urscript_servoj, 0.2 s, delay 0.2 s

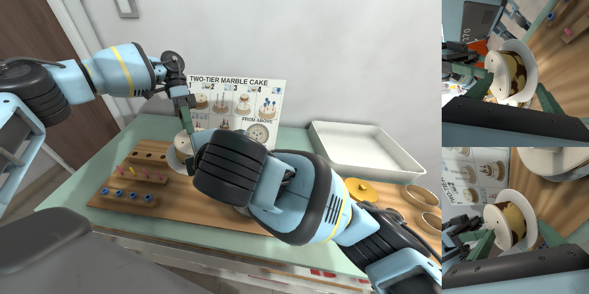R joints 96 -5 -65 115 32 -98 142, 428 161 200, 55 50 -66, -50 -44 -75, 89. L joints 135 42 -109 71 -31 102 -18, 505 236 203, -55 -50 -67, 50 45 -74, 88. Torso joints 367. Base. Head 20 43. Camera 206 29 474, 69 25 -68, 34 -94 0
servoj([1.6697, -0.0817, -1.1286, 2.0130, 0.5661, -1.7067, 2.4741]) # right
rq_move(49) # right
servoj([2.3604, 0.7270, -1.9019, 1.2379, -0.5482, 1.7853, -0.3163]) # left
rq_move(51) # left
set_torso([0.367])
set_base([0.000, 0.000, 0.0000])
set_head([0.3459, 0.7498])

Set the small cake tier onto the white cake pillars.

servoj([1.6687, 0.1207, -0.9275, 2.0793, 0.8633, -1.5873, 2.1583]) # right
rq_move(51) # right
servoj([2.4445, 0.7577, -1.9074, 1.3685, -0.4696, 1.5771, -0.0693]) # left
rq_move(52) # left
set_torso([0.365])
set_head([0.3446, 0.7498])
